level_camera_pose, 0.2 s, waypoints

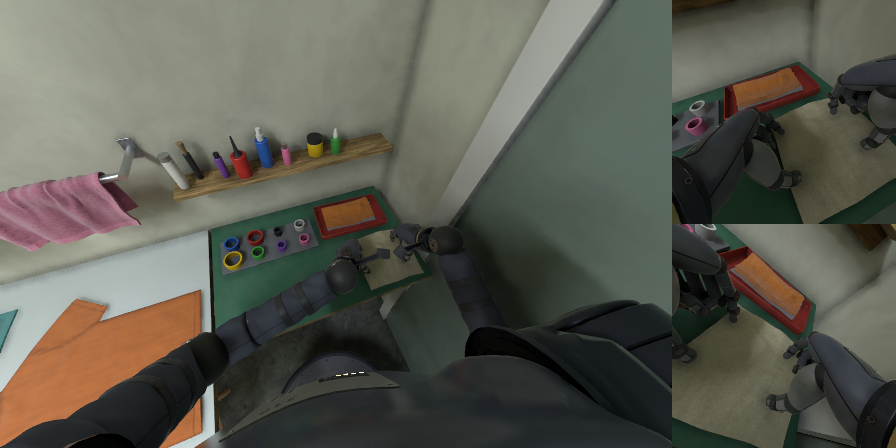R 202 631 365, -2 100 -1, -31 0 95, 43, tips 15 7 124, 15 86 126, 7 44 74, -10 40 66, -21 39 59. L 87 632 328, 45 89 12, 25 0 -97, 42, tips 15 -7 124, 15 -86 126, 6 -44 75, -10 -40 66, -21 -39 60. Base. Camera 653, 0 81 59, 100 0 0
R550658341498600499469500595043t500500500i500500500m500500500r500500500l500500500 L522658332545589512525500403042t500500500i500500500m500500500r500500500l500500500 B500500500

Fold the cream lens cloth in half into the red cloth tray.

R551659341498600499469500595042m500500499 L522659332545589512525500403043r500500499
